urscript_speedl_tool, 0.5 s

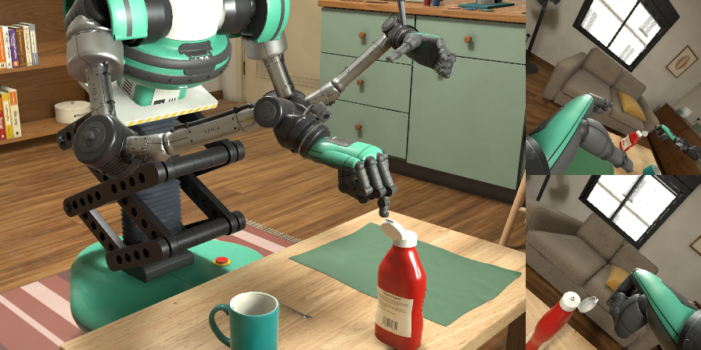R 177 387 988, 37 90 -24, 75 -44 -50, 0, tips 21 44 80, 17 48 125, 6 44 74, -10 40 67, -22 39 60. L 332 244 1511, -44 24 -87, -89 2 46, 96, tips 15 12 123, 21 -106 124, 4 -106 125, -13 -107 122, -28 -104 102. Camera 642, 0 32 95, 100 0 0

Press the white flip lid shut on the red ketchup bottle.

speedl(in_tool([0.043, -0.012, 0.043, 0.00, 0.00, 0.00]), a=5) # right
rq_move(255) # right
set_thumb([0.000, 0.000, 0.000]) # right
set_index([0.000, 0.000, 0.000]) # right
set_middle([0.000, 0.000, 0.000]) # right
set_ring([0.000, 0.000, 0.000]) # right
set_little([0.000, 0.000, 0.000]) # right
speedl(in_tool([0.000, 0.000, 0.000, 0.00, 0.00, 0.00]), a=5) # left
rq_move(0) # left
set_thumb([0.000, 0.000, 0.000]) # left
set_index([0.000, 0.000, 0.000]) # left
set_middle([0.000, 0.000, 0.000]) # left
set_ring([0.000, 0.000, 0.000]) # left
set_little([0.000, 0.000, 0.000]) # left
